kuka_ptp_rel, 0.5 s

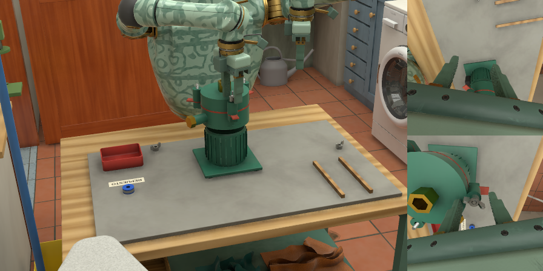R joints 122 11 -104 67 -101 109 -88, 571 -57 258, 0 0 -100, 96 28 0, 48. L joints 125 36 -95 97 152 -120 -10, 491 165 301, 0 0 -100, 92 -38 0, 58. Torso joints 272. Base. Camera 1910 -436 836, -87 19 -45, 24 97 -4

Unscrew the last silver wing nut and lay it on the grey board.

R: PTP_REL {A1 -1.47, A2 0.39, A3 2.61, A4 0.07, A5 -3.20, A6 1.84, A7 63.91}
L: PTP_REL {A1 -0.03, A2 -0.03, A3 -0.01, A4 -0.07, A5 -0.01, A6 0.00, A7 -0.04}
